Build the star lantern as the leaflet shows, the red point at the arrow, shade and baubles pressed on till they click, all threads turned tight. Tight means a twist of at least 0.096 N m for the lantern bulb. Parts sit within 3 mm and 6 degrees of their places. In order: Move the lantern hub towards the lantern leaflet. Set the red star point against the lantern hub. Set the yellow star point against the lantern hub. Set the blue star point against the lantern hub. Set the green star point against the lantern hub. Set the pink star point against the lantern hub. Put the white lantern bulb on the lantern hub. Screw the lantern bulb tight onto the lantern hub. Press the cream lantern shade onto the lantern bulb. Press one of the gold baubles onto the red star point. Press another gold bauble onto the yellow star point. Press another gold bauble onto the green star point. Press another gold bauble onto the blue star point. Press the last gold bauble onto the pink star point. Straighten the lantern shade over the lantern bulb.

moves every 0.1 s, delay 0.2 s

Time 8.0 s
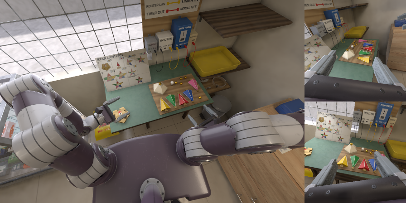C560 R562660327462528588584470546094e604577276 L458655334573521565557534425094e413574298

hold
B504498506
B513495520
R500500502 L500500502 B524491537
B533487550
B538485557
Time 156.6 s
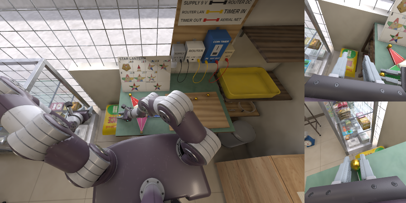C560 R434720344419557514516500599025e500623317 L394677340494562578600500508040e398573295

R502507499
R503508498
R503508498
R503509498499500499504
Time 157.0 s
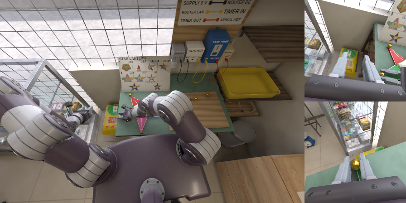C560 R434721345419556514516499599025e500624317 L394678341494562578600500508040e397573295

R503509498
R503509498
R503508498
R503507498
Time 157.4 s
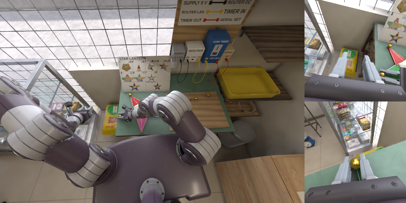C560 R434722344418556514517500599025e500625317 L394678340494562578600500508040e398573295

R503508498
R503508498500500498500
R501499500500500500500
R501499499499500499500
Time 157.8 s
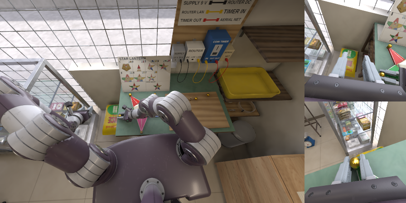C560 R434723344418556514516499599024e500627317 L394677341494562578600500508040e398573295

R501500499499500499504
hold
hold
hold
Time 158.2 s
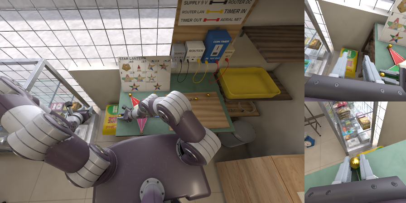C560 R434723344419556514516500599024e500626316 L394677340494562578600500508040e398573294

R502500498500500499500
hold
R501500499
hold
R500499499500500499516
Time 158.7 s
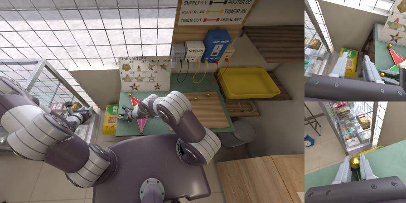C560 R434723344419557514516499599024e500626316 L394677340494562578600500508040e398573294

hold
hold
R501499500
R501497500
R501488500
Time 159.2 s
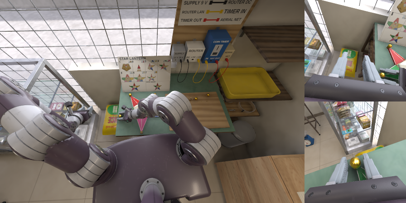C560 R434723344420558514516499599040e500625316 L394678340494562578600500508040e398573294

R501477499
R501463499
R501452499
R507450502499501500500
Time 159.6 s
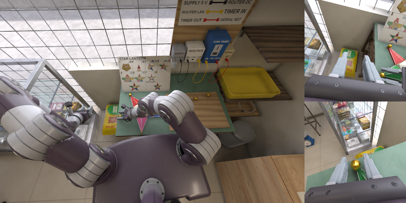C560 R434718344420558514517499599040e500620316 L394678340494562578600500508040e398573294

R516456506499503500500
R532472512500507500500
R546487517500510499500
R554495521499512499500
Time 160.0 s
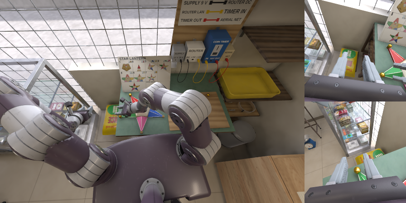C560 R438698345420558516519500598040e504601315 L394678340494562578600500508040e398573295

R558499523499513499500
R559501524500514498500
R559501524500514498500
R560502523499515498500
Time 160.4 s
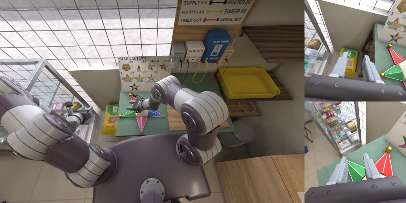C560 R460694354425559529536500593040e516595317 L394677340494562578600500508040e398573294

R561502523499516498500
R561502522499516499500
R562502522500517499500
R562503522500517498500
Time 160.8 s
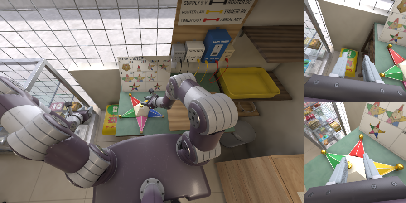C560 R486695365434561544555500583040e529593320 L394678340494562578600500508040e398573294

R562503521499517498500
R563503519499517498500
R564503517499517498500
R564503514499517499500
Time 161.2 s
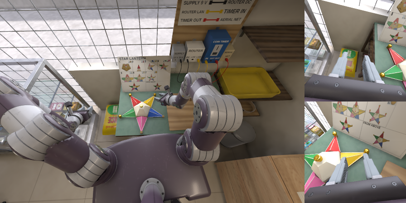C560 R512696375447563558574500567040e543593321 L394677340494562578600500508040e397573294

R564503512499517499500
R565504510498516498500
R565504508498516498500
R565504508499516499500
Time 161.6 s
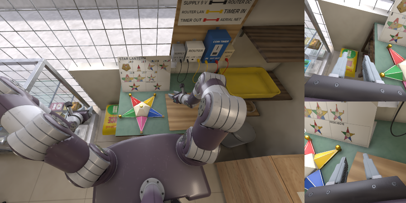C560 R540698381464564567588500548040e556594321 L394677340494562578600500508040e397573294

R564505509499515499500
R564505510498514499500
R565505511498513499500
R564505512499512498500
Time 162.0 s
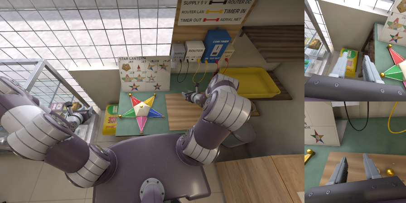C560 R568700386480566572596500527040e568597321 L394677340494562578600500508040e397573294

R563505513499512498500
R562505514498511499500
R561506514498510500500
R552510511499509499500
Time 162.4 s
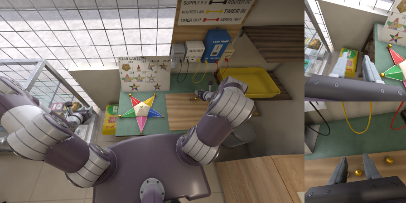C560 R595703391493568573600499510040e579602322 L394677340494562578600500508040e397573294

R540514508499508499500
R523515505
R510515501
R503509499
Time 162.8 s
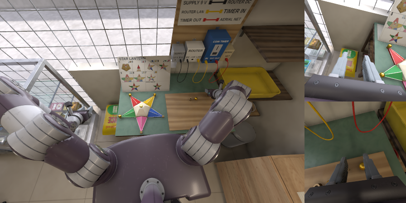C560 R617708397502570572600500498040e588611324 L394677340494562578600500508040e397573294

hold
hold
hold
R500499500
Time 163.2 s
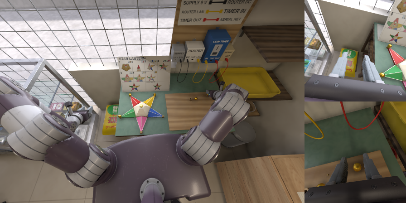C560 R620713397503570571600499496040e589616324 L394677340494562578600500508040e397573294

hold
R500503499501501500497
R500509499
R500514499
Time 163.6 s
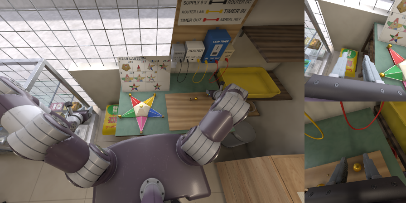C560 R620713398504570572600499496040e589616324 L394677340494562578600500508040e397573294

R500515499
R500514499
R500510499
R499505499
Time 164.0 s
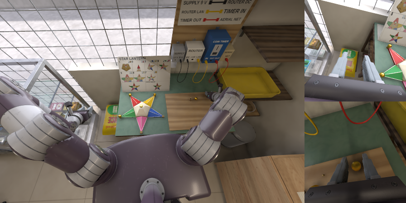C560 R620719397504569572600499495037e589622324 L394677340494562578600500508040e397573294

R499502499
hold
R500499499500500501500
R500499499500500501493
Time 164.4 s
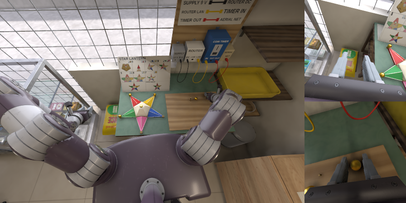C560 R620722397504569572600499495037e589626324 L394677340494562578600500508040e397573294

hold
R500498499500500500493
hold
R500498499500500500493
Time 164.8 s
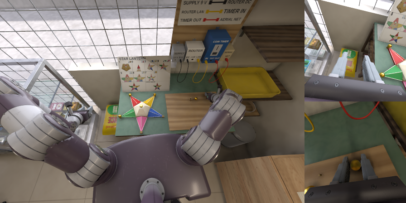C560 R620722397503569572600500495026e589626324 L394677340494562578600500508040e397573294

hold
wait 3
R499499499
hold
hold
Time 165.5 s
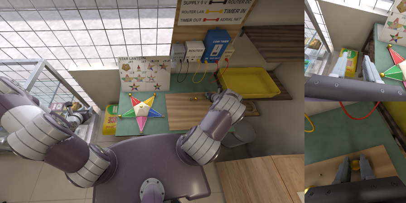C560 R620722397503570572600500495025e590626324 L394677340494562578600500508040e397573294

hold
R499488498
R496477497
R486474492500498500500
R474477487500495500500
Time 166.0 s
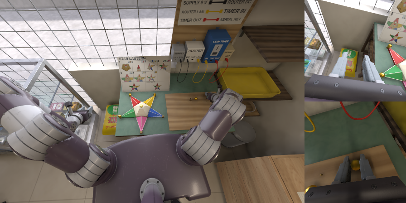C560 R619720397504569572600500495025e589624324 L394677340494562578600500508040e397573294

R460484481500491500500
R448492475500488500500
R443497473500487501500
R445498475500487501500
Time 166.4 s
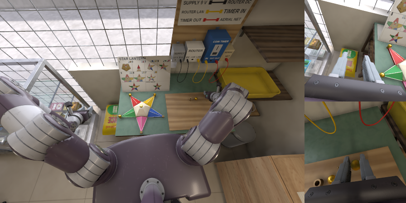C560 R609711392499569572600499502025e585611322 L394677340494562578600500508040e397573294

R455499479500488501500
R465500484500490501500
R472500488500492501500
R474500489500493500500
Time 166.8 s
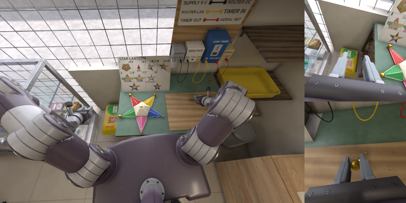C560 R587709382486569571598499520025e578605319 L394677340494562578600500508040e397573294

R464500485500490500500
R451500481500485500500
R442502480500481501500
R438503479500479501500
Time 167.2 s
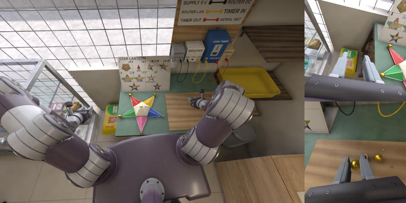C560 R573710376477569568595499532025e574603318 L394677340494562578600500508040e397573294

R438504474500478501500
R441504469500478501500
R443505464500477501500
R448504462500477501500
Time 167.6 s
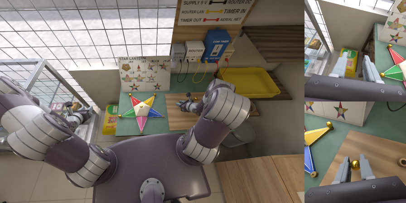C560 R547711367458570558581499559025e565603320 L394677340494562578600500508040e397573294

R456504464500480501500
R466505471500485501500
R479509481500490500500e492510509
R489513490500495500500
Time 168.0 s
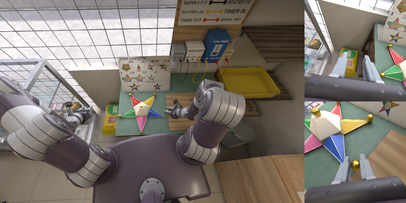C560 R524713351442570542558499581025e557604321 L394677340494562578600500508040e397573294

R496509495
R500502498
hold
hold
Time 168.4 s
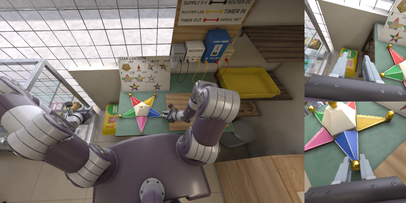C560 R518718346438570536550499587025e554608323 L394678340494562578600500508040e397573294

hold
R500499501
R501499502
R501501501
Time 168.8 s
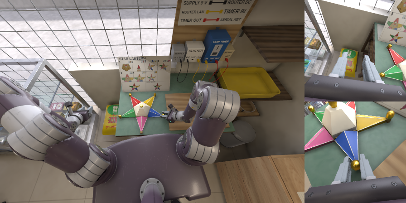C560 R518718346438570536550499587025e554608323 L394678340494562578600500508040e397573295

R500504500
R500505499
R501504499
R501504499
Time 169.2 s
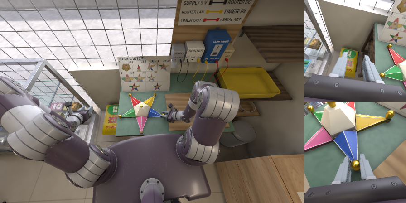C560 R518719346438570536550500587025e554609323 L394678340494562578600500508040e397573294

R501505500
R501504500
R501504500
R500505500
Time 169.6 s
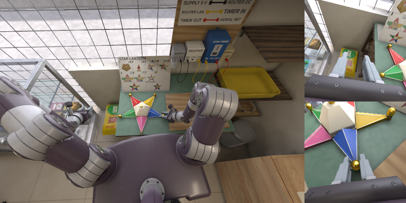C560 R518721346438569536550500587025e554611324 L394678340494562578600500508040e397573295

R500506500
R500507500
R500507500
R500507500
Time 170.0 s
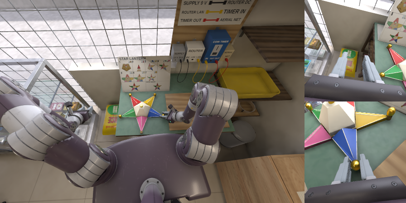C560 R518721347438569537550499586025e554612324 L394678341494562578600500508040e397573295

R500507500
R501507500
R501507500
R500506500
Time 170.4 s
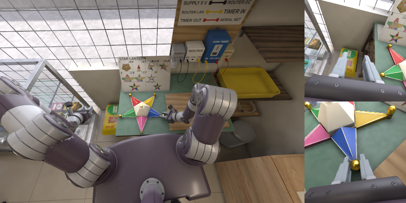C560 R518723347438569537550499586025e554613324 L394678341494562578600500508040e398573295

R500506500
R500507500
R500507499
R501500500500500500500
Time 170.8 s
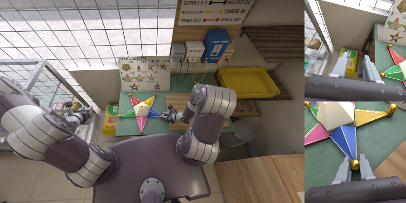C560 R518724347438569537550499586025e554614325 L394678341494562578600500508040e397573295

hold
hold
hold
hold
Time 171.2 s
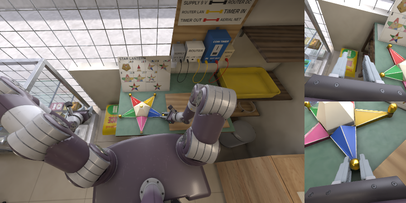C560 R518724347437569536550499587024e555614324 L394678340494562578600500508040e398573294

R500500499
R500500499500500499500
R500500498
R499500497
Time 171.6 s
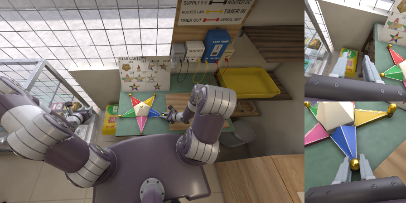C560 R518724347438569537550499587024e555615324 L394677340494562578600500508040e397573295

hold
R499500498500499500516
hold
R500500498
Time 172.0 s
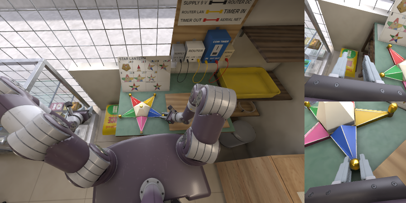C560 R518724346438569537550499586024e554614324 L394678340494562578600500508040e397573294

hold
R500499499
R500490499
R500479499
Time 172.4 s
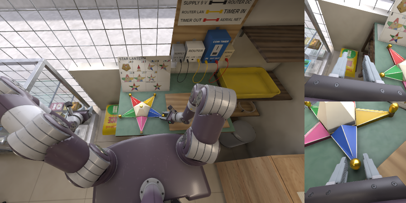C560 R518724346438570536549499587040e554614324 L394678340494562578600500508040e397573294

R502465501500501500500
R505456504
R514460512499503500500
R526471521499505500500
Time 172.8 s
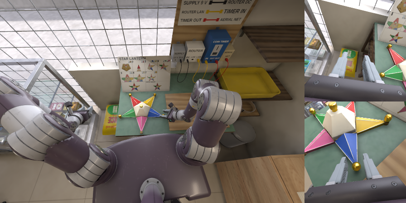C560 R518712347439570537550499586040e554605322 L394678340494562578600500508040e397573294

R539484530499507500500
R548494536499509499500
R552498536499509499500
R554499533499508499500
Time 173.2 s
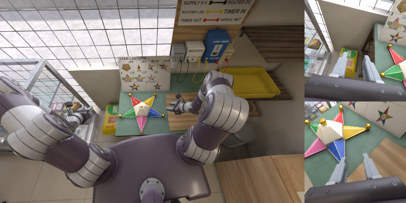C560 R532702358443571541558500581040e560593322 L394678340494562578600500508040e398573295

R553500527499506498500
R550502521499505498500
R540502515500504499500
R528501509500503499500
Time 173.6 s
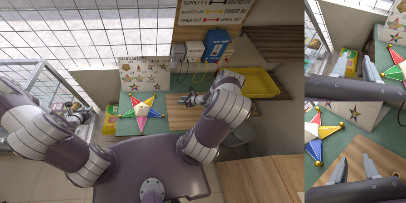C560 R554702371448572546566500575040e571594324 L394677340494562578600500508040e397573294

R525502507
R528503508500502499500
R538505515499502498500
R547507521
